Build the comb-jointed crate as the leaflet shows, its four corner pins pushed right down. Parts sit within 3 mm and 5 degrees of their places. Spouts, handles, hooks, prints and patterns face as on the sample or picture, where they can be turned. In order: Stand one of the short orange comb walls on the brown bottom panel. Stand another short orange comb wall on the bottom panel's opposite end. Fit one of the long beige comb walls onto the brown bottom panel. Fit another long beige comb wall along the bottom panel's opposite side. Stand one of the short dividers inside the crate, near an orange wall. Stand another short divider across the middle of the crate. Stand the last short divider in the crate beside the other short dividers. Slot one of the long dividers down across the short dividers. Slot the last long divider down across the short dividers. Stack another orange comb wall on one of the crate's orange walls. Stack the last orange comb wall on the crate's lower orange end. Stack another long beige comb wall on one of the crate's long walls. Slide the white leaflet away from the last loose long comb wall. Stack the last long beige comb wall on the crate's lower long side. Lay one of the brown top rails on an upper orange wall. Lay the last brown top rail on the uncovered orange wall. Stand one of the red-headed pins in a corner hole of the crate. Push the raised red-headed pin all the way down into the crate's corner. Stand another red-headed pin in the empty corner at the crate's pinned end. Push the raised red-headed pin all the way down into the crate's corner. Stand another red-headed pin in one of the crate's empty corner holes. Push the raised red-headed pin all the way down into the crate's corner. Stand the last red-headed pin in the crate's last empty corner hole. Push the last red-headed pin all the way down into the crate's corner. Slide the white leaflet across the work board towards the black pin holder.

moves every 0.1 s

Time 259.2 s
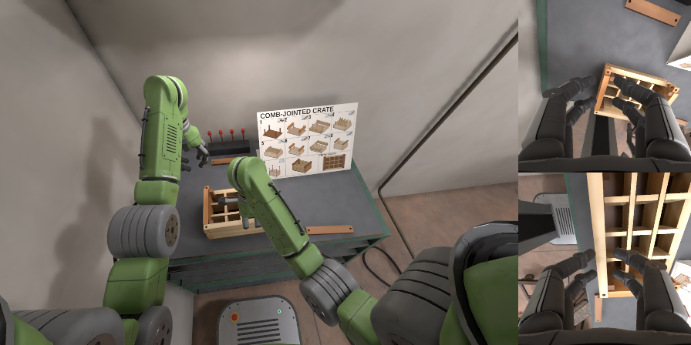C554 R499660326500600501491499600024t518480647i518520646m482520647r482480647e541623266 L452633361500600500594500535024t518520647i518480646m482480647r482520646e453593287 E494554

R541484526500515500500 L553499498500512500500
R547490528500517500500 L556498496500513500500
R549491527500517500500 L555498495500513500500
R551492522500518500500 L554498491500513499500
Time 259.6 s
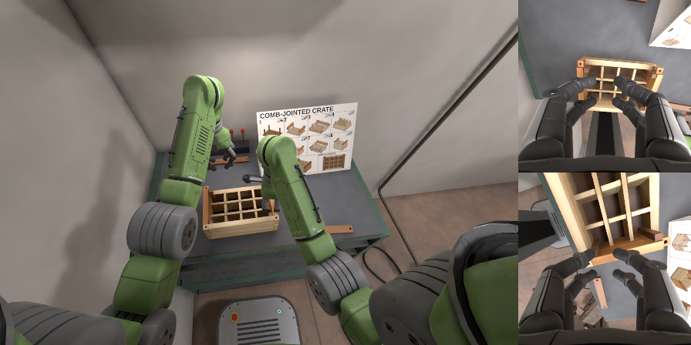C554 R517655338499600500514500599024t518480647i518520646m482520647r482480647e544619270 L474632360499600500599501517024t518520647i518480646m482480647r482520646e461592287 E494554

R552493516500518499500 L553499487500513499500
R554493510500518499500 L552498483501514499500
R554492505501518499500 L551498480501514500500
R555492500501517499500 L549498477500513500500
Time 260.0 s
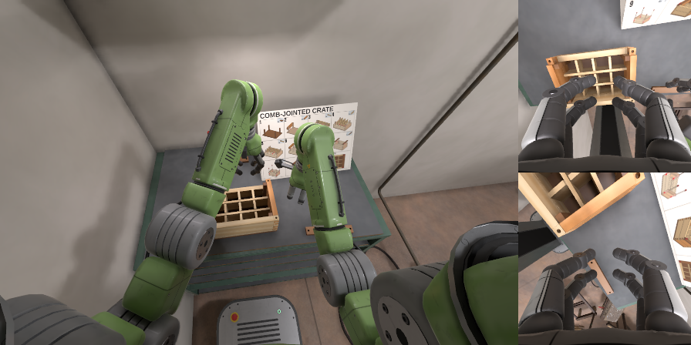C554 R540652343499600500540500592024t518480647i518520646m482520647r482480647e549617271 L497632354499600501600501497024t518520647i518480646m482480647r482520646e470592284 E494554

R554493496500517499500 L548499474499513499500
R549494494500515499500 L547499472499513499500
R542494494500513499500 L545499471500513499500
R530496494500509499500 L540498472500511499500
